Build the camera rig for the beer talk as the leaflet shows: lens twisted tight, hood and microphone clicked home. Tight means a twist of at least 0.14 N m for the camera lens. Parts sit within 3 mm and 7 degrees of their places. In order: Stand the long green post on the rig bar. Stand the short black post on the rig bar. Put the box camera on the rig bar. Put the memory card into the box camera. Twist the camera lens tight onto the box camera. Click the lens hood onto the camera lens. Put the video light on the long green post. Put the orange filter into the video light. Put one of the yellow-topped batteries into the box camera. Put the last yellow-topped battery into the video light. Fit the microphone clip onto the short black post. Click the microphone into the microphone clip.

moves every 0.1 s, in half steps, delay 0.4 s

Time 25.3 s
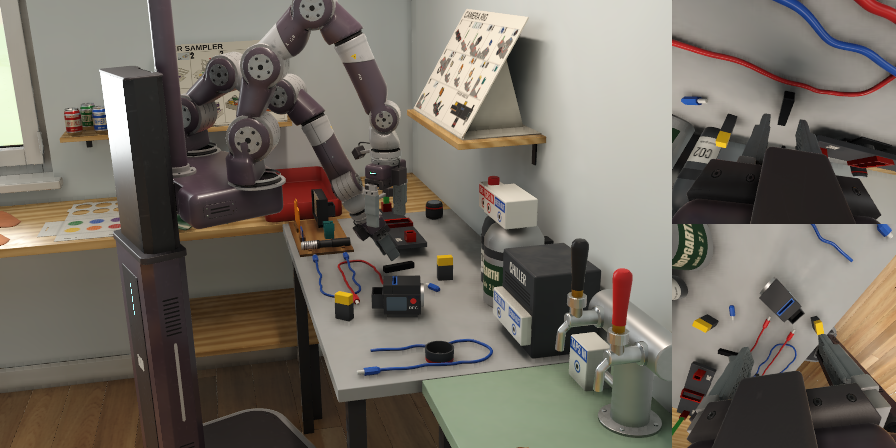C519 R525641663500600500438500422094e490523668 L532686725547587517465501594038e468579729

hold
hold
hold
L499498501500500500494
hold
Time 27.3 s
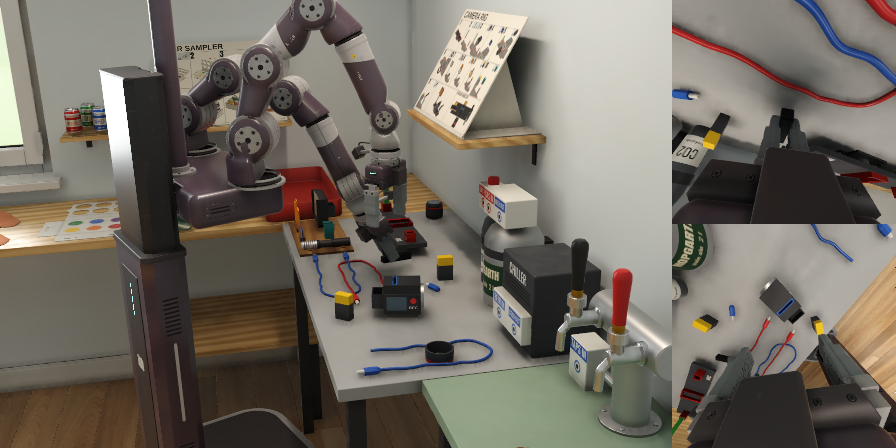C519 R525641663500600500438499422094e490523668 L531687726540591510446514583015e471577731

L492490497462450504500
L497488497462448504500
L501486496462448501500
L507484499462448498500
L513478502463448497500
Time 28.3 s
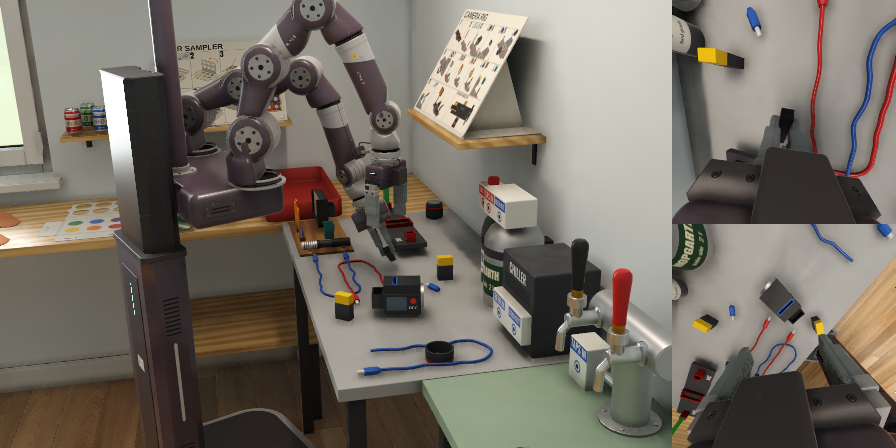C519 R525641663500600500438499422094e490523668 L531681726543588480410540481015e479567741

L526470527468446487500
L526468533469446485500
L525466537469446485500
L523464544469446483500
L522464548471446481500
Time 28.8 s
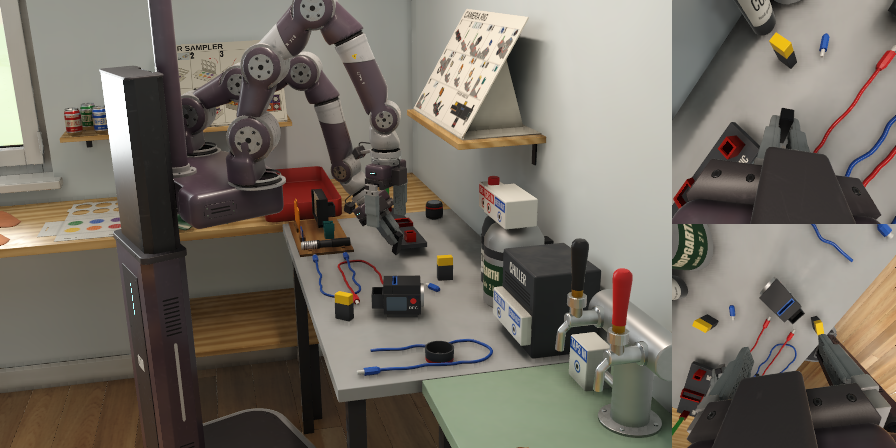C519 R525641663500600500438499422094e490523668 L539674732562576480437533429015e478565745

L517462553472446480500
Re501500499 L515462555473446478500e506496500
L512462558475448477500
L506470555478454477500
L501492538486468483500
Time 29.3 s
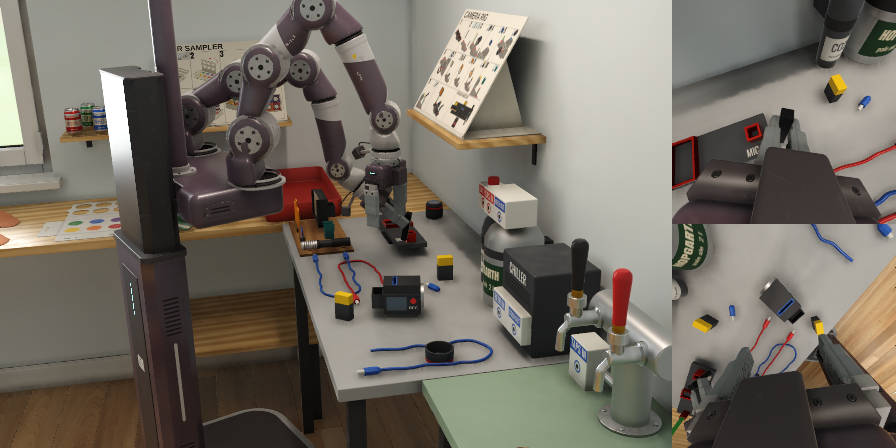C519 R525641663499600500438499422094e490523668 L544665743578563495480517403015e478564747

L498512518494482491500
L497512506499494496500
hold
L497500500
L497500500500500500500
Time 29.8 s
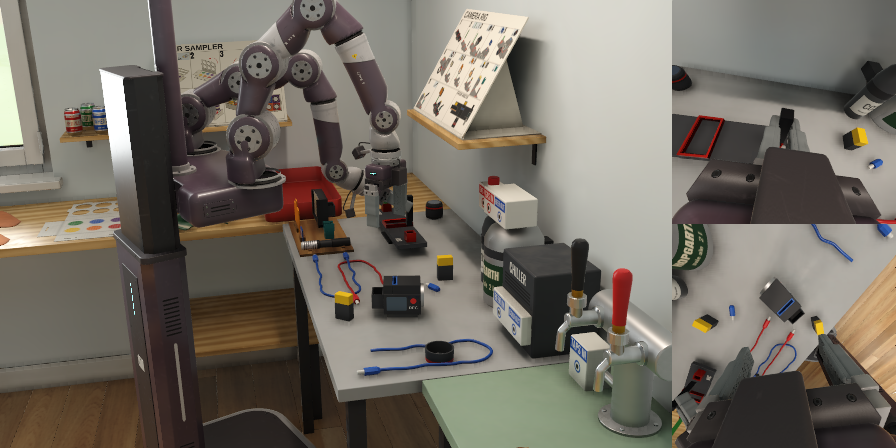C519 R525641663500600500438499422094e490523668 L546661755585550514516501401015e479566747

hold
hold
hold
L500506500
L501514501501500501500
L499512501
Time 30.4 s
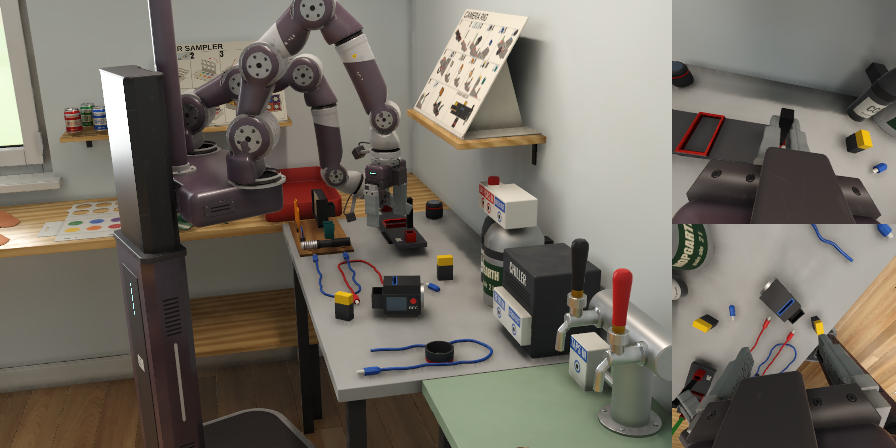C519 R525641663500600500438499422094e490523668 L546662755586549515517500401015e479567747

L497506500
L497506500
L497508500
L499514501
L499522501
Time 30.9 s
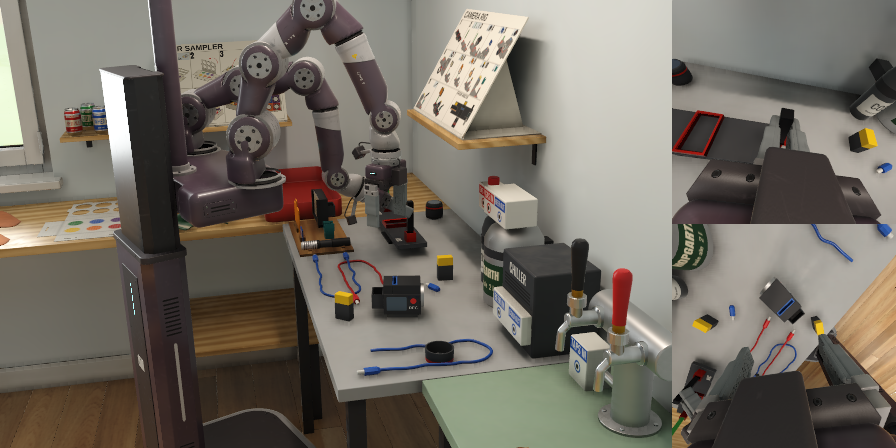C519 R525641663500600500438499422094e490523668 L547665755585550515517501401015e480569747

L496526501
L497524500
L497514500
hold
hold
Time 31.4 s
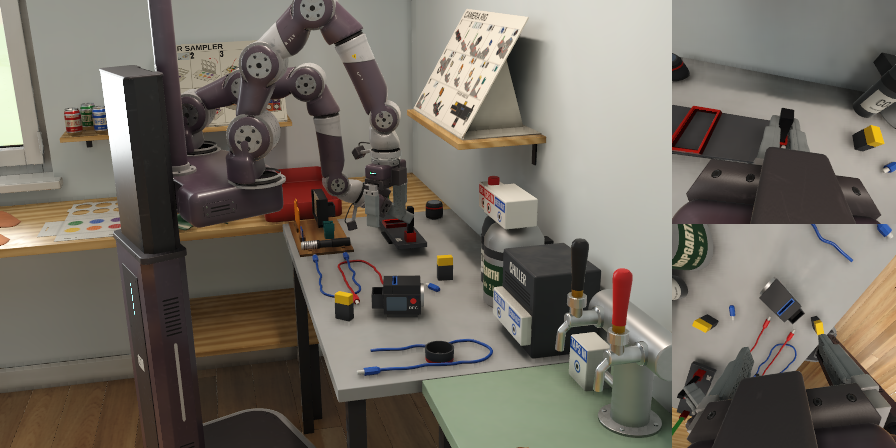C519 R525641663500600500438499422094e490523668 L547671755585550515517501401015e481574747

hold
hold
L497500500500500500513
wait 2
L499498501
L486492500
